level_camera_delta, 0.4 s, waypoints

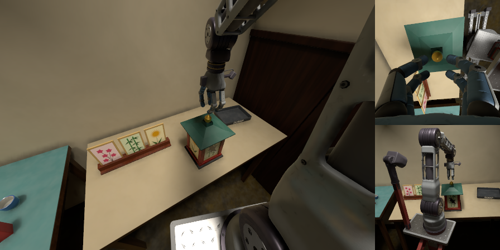R 95 307 441, 0 100 0, 40 0 -92, 34, tips 18 -25 146, 18 25 146, -18 25 146, -18 -25 146. Base. Head -9 43. Camera 1402, 0 69 73, 100 0 0

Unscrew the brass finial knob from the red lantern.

R500504500501503500501t500500500i500501500m500501500r500499500 B500500500
